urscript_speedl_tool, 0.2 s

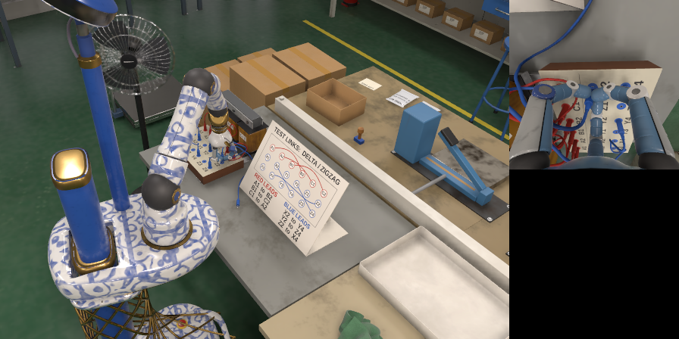R -119 1285 1550, 2 100 1, -100 2 -5, 2, tips 0 -14 133, 5 1 130, -5 8 131. Base. Camera 1359, 1 65 76, 100 -1 0

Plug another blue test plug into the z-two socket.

speedl(in_tool([-0.001, 0.003, 0.014, 0.00, 0.00, 0.00]), a=5)
rq_move(255)
set_thumb([0.000, 0.000, 0.000])
set_index([0.000, 0.000, 0.000])
set_middle([0.000, 0.000, 0.000])
set_base([0.000, 0.000, 0.00])
